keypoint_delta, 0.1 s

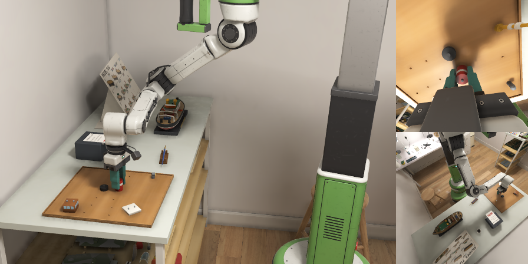R -265 817 1471, 0 100 1, 38 0 92, 27. Base. Camera 1692, 1 39 92, 100 -2 0

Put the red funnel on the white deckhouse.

R500498500501501504498501496 B500500500
